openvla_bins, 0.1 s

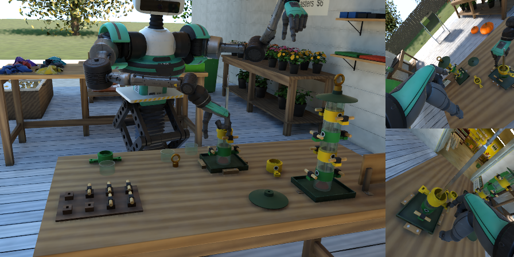R 89 19 1242, 2 94 33, 96 -11 24, 47, tips 15 4 124, 15 90 125, 7 43 74, -10 40 66, -22 39 59. L 364 -344 1302, -3 95 30, -7 -30 95, 72, tips 15 12 123, 15 -106 124, 6 -43 74, -10 -40 66, -21 -39 60. Base. Camera 546, 3 -95 -31

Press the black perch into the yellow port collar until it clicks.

130 118 126 128 128 128 119 127 129 128 128 127 128 128 128 128 128 128 128 128 128 128 128 128 128 128 128 128 190 128 128 128 128 128 128 128 128 128 128 128 128 128 128 128 128 128 128
